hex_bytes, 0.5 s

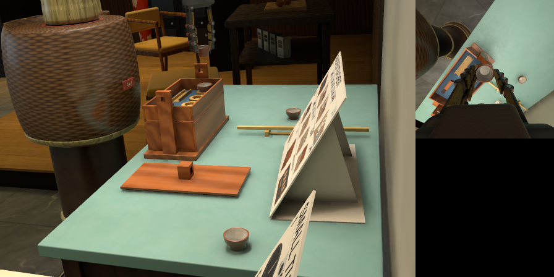R -39 268 1558, 1 100 1, 90 -1 43, 47. Base. Camera 1313, -3 35 93, 100 9 0

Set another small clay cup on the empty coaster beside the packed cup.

48E533A0180C80C627AFC800800800
